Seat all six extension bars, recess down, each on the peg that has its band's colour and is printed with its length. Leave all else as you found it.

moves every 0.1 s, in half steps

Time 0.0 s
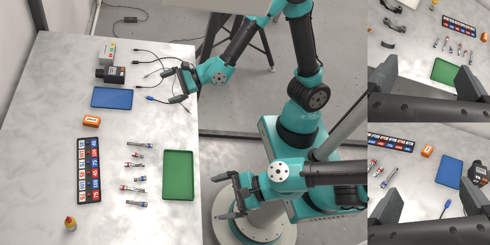C554 R508730458411542481466468589094 L545710342419558497483481597094

R500500500500500500460
R499502492502498499460
R496504478504496501460
R491510457518492502460
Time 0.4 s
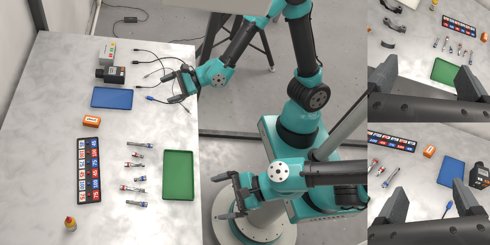C554 R507731455411542481465465587069 L545710342419558497483481597094

R485516435540484505460
R484518427558480507463
R484516433563482505500
R485516435566482502500
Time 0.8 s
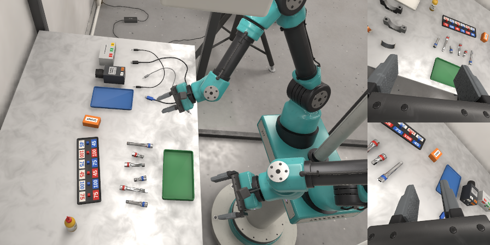C554 R504734441412545487457435563038 L545710342419558497483481597094

R486516437566480500500
R488516436565480498500
R488516436562480495500
R486516437561478491500
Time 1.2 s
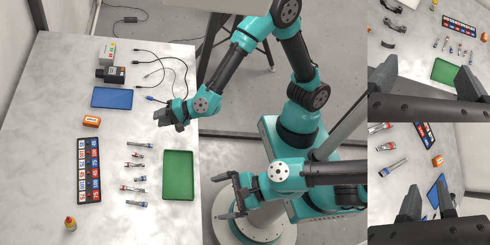C554 R501738425415552499448416512028 L545710342419558497483481597094

R485518435562476488500
R488518438557474486500
R489518434555472482500
R488516436553472481500
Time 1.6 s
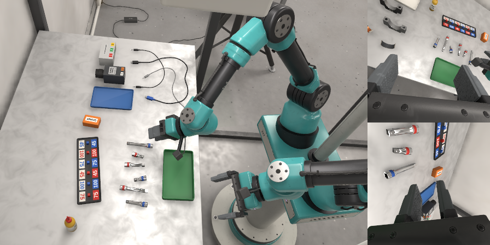C554 R498741412420560507441425471028 L545710342419558497483481597094

R488516436549470478500
R488518436548466474500
R488520432545462471500
R488520430542458470500
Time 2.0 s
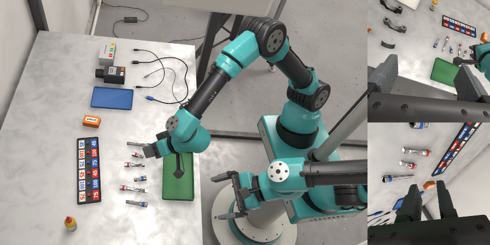C554 R495746396432572512443457430028 L545710342419558497483481597094

R488520430538454469500
R489520429533450469500
R489522429530446470500
R488528432525444470500
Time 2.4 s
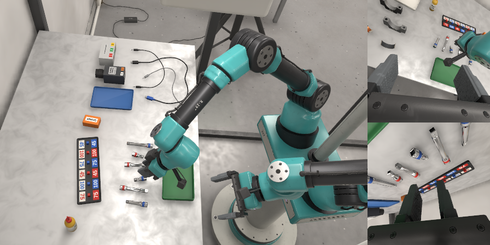C554 R492750380447584508469489406028 L545710342419558497483481597094

R486542443518450472500
R484552457513462478500
R488544479508478487500
R494528494
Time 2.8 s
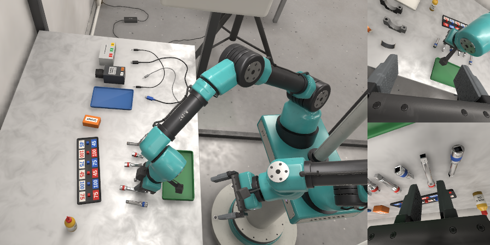C554 R490759372458591504491500400028 L545710342419558497483481597094

R498510501499498498500
R500504500
hold
hold
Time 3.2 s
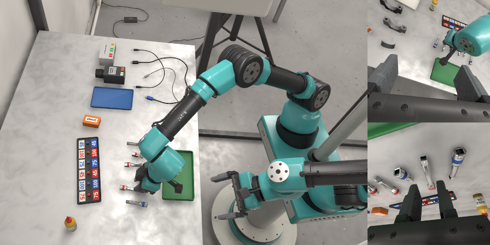C554 R490760372458591503492500400028 L545710342419558497483481597094

R496510501
R494522500
R492532501
R492536501
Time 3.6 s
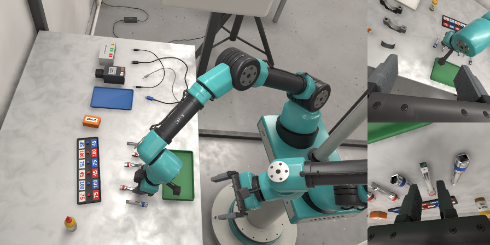C554 R488766373458591503491500400028 L545710342419558497483481597094

R492528501
R496520499
R498512501
R498506501
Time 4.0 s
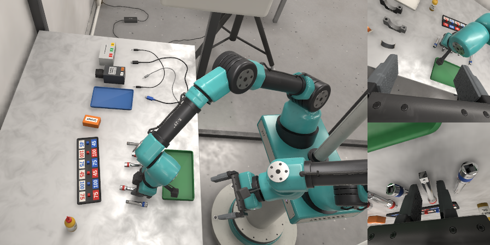C554 R487769373458591503491500400028 L545710342419558497483481597094

hold
hold
R500500500500500500472
hold
hold
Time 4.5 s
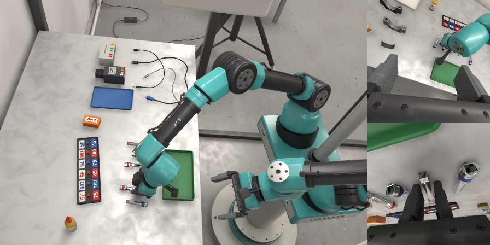C554 R487770373458591503491500400016 L545710342419558497483481597094

hold
hold
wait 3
R500494500 L498500501
R500484500501502502500 L494502502
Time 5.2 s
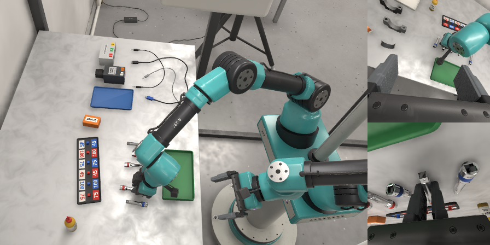C554 R487769373458591503491500400012 L545710342419558497483481597094

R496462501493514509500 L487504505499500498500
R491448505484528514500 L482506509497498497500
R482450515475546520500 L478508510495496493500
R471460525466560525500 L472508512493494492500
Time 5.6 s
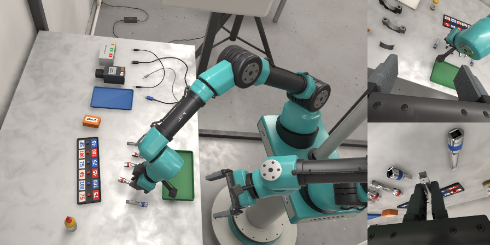C554 R485760374450586503470487405012 L541711344421561495481483597094

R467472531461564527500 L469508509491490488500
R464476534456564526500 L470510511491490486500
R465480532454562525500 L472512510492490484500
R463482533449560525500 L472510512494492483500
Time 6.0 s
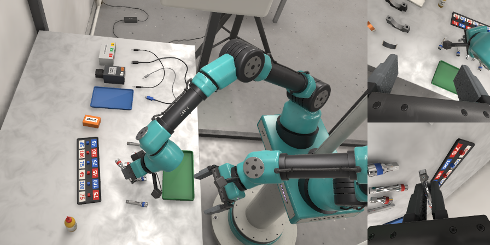C554 R477754382436577505437451439012 L534713346428568485472492596094

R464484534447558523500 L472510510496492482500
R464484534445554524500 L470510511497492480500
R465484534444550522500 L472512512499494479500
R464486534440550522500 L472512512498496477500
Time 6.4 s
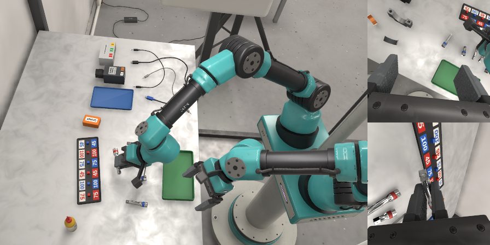C554 R470751388426567504433427486012 L529715348439576479467499594094

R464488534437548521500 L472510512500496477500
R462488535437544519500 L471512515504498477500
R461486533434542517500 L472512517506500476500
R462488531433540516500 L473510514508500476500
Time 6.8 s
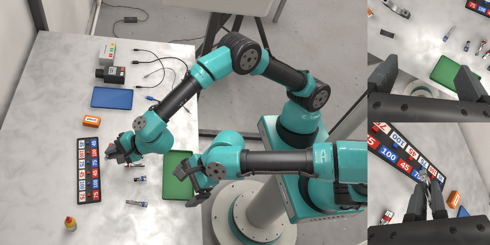C554 R462749396418557502449426544012 L523718352454586480465503594094

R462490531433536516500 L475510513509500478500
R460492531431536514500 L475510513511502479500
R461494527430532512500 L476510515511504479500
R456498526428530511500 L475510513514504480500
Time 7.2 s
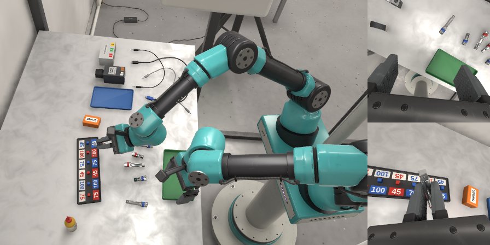C554 R452746404411546497477463590012 L517720355472595488467502594094

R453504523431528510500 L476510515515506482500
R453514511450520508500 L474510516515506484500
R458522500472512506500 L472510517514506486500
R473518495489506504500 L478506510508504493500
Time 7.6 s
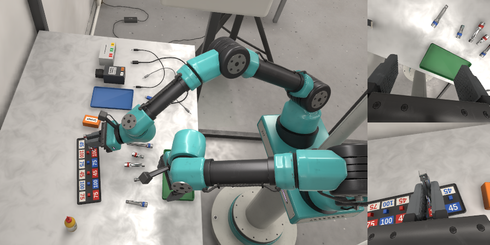C554 R442749407408539494493498600012 L511722359484599500471495596094

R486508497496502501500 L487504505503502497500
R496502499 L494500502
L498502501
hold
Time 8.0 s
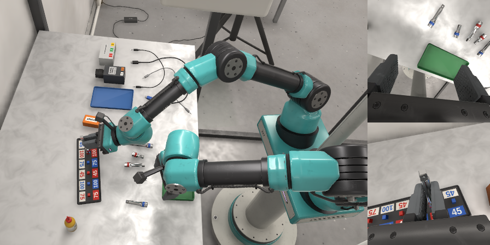C554 R440751406408539495494500600012 L509723360486599502472494596094

R500498500
hold
R501502502499500504500
R501504502500502511500
R503508501499502515500
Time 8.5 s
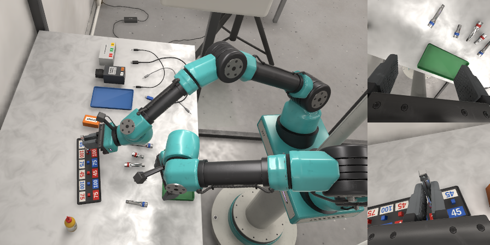C554 R440751407407535495494500600012 L509723360486599502472494596094

R503508503500502517500
R501508504499500515500
R501504502500500511500
hold
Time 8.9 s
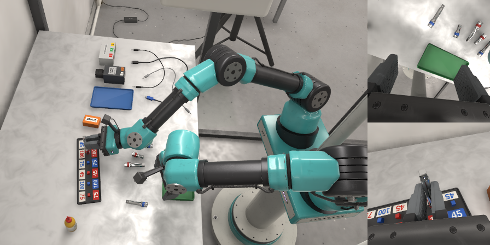C554 R440753407404526495495500600012 L509723360486599502472494596094

hold
R500500500
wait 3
R501500502498502501500
R501502502
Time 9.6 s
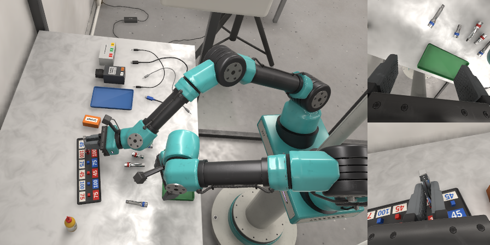C554 R440753408403525496496500600012 L509723360486599502472494596094

R500504500
R500506500
R500506500
R500506500
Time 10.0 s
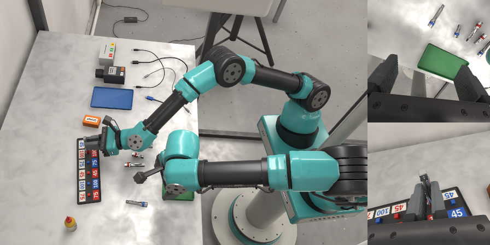C554 R440754407403525496496500600012 L509723360486599502472494596094

R500506500
hold
hold
hold
R500506500
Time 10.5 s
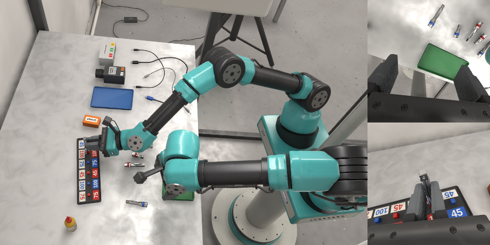C554 R440755408403525496496500600012 L509723359486599502472494596094

R500510500
R500510500
R500508500
hold
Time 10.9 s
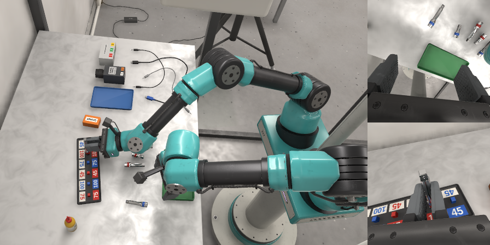C554 R440757408403525496496500600012 L509723360486599502472494596094

hold
R500504500500500500512
hold
R500500500
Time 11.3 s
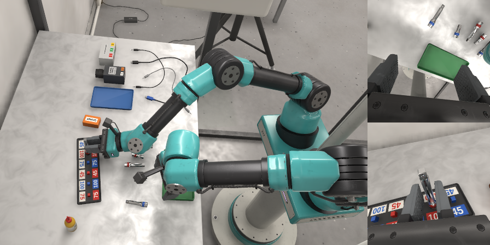C554 R440757408403524496496500600022 L509723360486599502472494596094

hold
hold
hold
R502498499 L490510502499500498460
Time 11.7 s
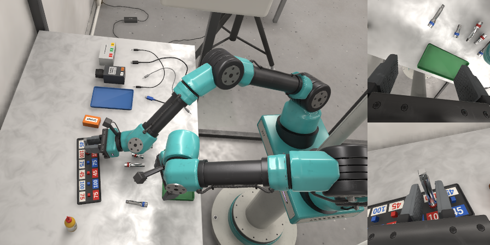C554 R440757408403524496496500600024 L509723359486599502472494596094

R504498501 L477524502498504494460
R509496501 L460544502496514484460
R515492501502498499500 L448560502494524477460
R517490500 L439572503494530472460
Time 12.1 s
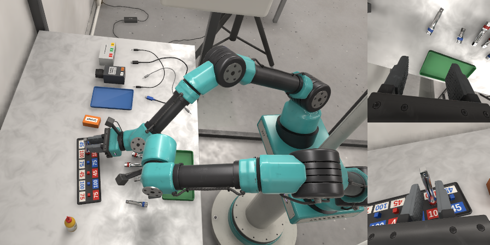C554 R443755408403525496495500600024 L499734360499600499485501599058

R522488501501498497500 L435576502495532470465
R523488500501496496500 L437576503498530471500
R526486501502496495500 L442574504499526475500
R528484501502496495500 L458576502502522476500
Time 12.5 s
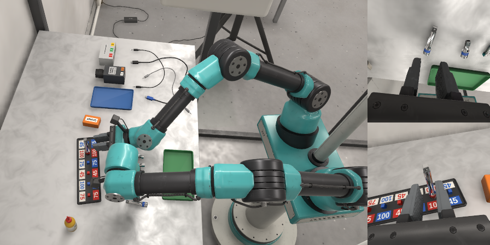C554 R449752408404528494493499600024 L486750361521598496507502600028

R528486501503496497500 L475578503503520478500
R522488501501496497500 L491556499502512487500
R513494500 L500532500500504494500
R506494500 L502510499
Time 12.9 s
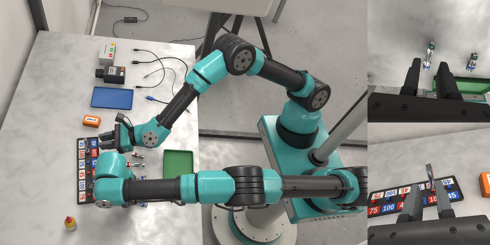C554 R453750408405529492491498600024 L484761361530595496515500599028

R502500499
hold
hold
L504510501
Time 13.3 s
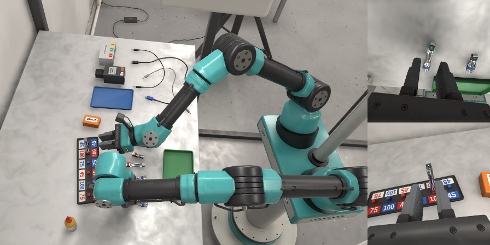C554 R453750408405529492491498600024 L484761361529596496515500599028

L507522502
L508534499
L508536499
L506530500
